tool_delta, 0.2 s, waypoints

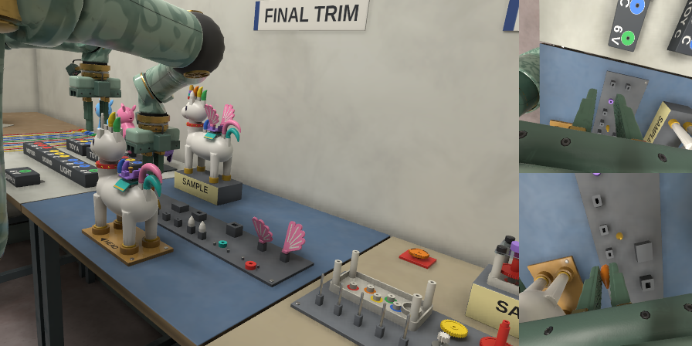R -221 266 868, 0 100 0, 68 0 73, 12. L -401 174 1003, 0 100 0, 68 0 74, 25. Base. Camera 355, 2 25 97, 100 -8 0

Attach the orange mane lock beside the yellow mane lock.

R498484452501500500488 L499500499498499500500 B500500501
